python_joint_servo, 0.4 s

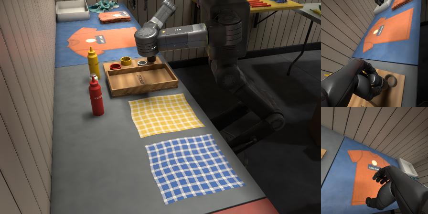R joints 92 87 -62 122 -103 85 -136, 413 -399 241, 0 0 -100, 98 -18 0, 54, tips 15 12 124, 21 81 126, 4 81 125, -12 82 122, -28 84 109. L joints 87 2 -81 116 49 -96 79, 346 -131 132, 0 1 -100, -87 48 1, 30, tips 15 -24 124, 21 -69 126, 4 -68 125, -12 -62 122, -28 -64 109. Torso joints 239. Base. Camera 347 1273 688, -3 -82 -57, -100 4 0
right.servo_j([1.604, 1.511, -1.075, 2.125, -1.799, 1.485, -2.368])
right.gripper.move(0.054)
right.move_thumb(0.015, 0.012, 0.124)
right.move_index(0.021, 0.081, 0.126)
right.move_middle(0.004, 0.081, 0.125)
right.move_ring(-0.012, 0.082, 0.122)
right.move_little(-0.028, 0.084, 0.109)
left.servo_j([1.512, 0.033, -1.415, 2.031, 0.859, -1.674, 1.372])
left.gripper.move(0.030)
left.move_thumb(0.015, -0.024, 0.124)
left.move_index(0.021, -0.069, 0.126)
left.move_middle(0.004, -0.068, 0.125)
left.move_ring(-0.012, -0.062, 0.122)
left.move_little(-0.028, -0.064, 0.109)
torso.move(0.239)
base.move(0.000, 0.000, 0.000)

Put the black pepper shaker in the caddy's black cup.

right.servo_j([1.606, 1.509, -1.073, 2.127, -1.798, 1.488, -2.365])
right.move_middle(0.004, 0.082, 0.125)
right.move_little(-0.027, 0.084, 0.109)
left.servo_j([1.525, -0.026, -1.468, 1.980, 0.837, -1.622, 1.392])
left.gripper.move(0.015)
left.move_thumb(0.017, -0.050, 0.116)
left.move_index(0.020, -0.051, 0.121)
left.move_middle(0.004, -0.060, 0.123)
